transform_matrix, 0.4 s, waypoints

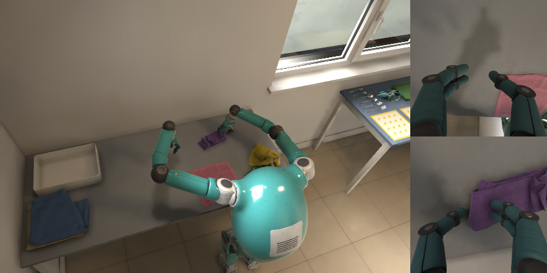R 645 -29 39, 7 16 -98, -5 99 16, 45, tips 0 -32 145, 12 31 146, -12 31 146. L 501 402 149, 0 0 -100, 1 -100 0, 36, tips 0 27 145, 12 -26 146, -12 -26 147. Base. Camera -547 643 1567, 60 -26 -76, -33 -94 7
right matrix: -0.997 -0.048 0.066 0.645 -0.037 0.986 0.164 -0.029 -0.073 0.161 -0.984 0.039; gripper: 0.045; thumb: 0.000 -0.032 0.145; index: 0.012 0.031 0.146; middle: -0.012 0.031 0.146
left matrix: 1.000 0.015 -0.005 0.501 0.015 -1.000 0.004 0.402 -0.005 -0.004 -1.000 0.149; gripper: 0.036; thumb: 0.000 0.027 0.145; index: 0.012 -0.026 0.146; middle: -0.012 -0.026 0.147
base: 0.000 0.000 0.000

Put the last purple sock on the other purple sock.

right matrix: -0.997 -0.047 0.067 0.645 -0.035 0.986 0.163 -0.029 -0.074 0.160 -0.984 0.022; gripper: 0.047; middle: -0.012 0.031 0.147
left thumb: 0.000 0.028 0.145; index: 0.012 -0.026 0.147
